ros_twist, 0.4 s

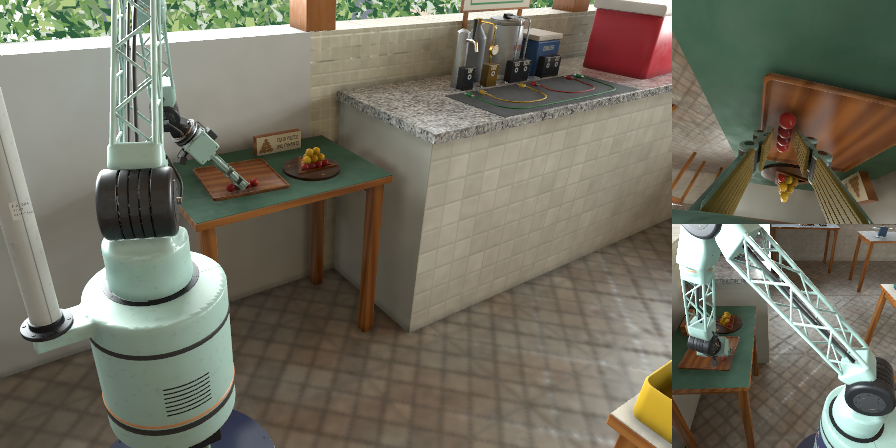R 591 -446 782, -1 -64 -77, 100 -1 0, 41. Base. Camera -972 214 1539, 72 -49 -48, -55 -84 3

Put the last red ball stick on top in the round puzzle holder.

twist: {linear: {x: 0.000, y: -0.002, z: -0.004}, angular: {x: 0.00, y: 0.01, z: 0.00}}
gripper: {position: 0.000}
cmd_vel: {linear: {x: 0.000, y: 0.000}, angular: {z: 0.000}}
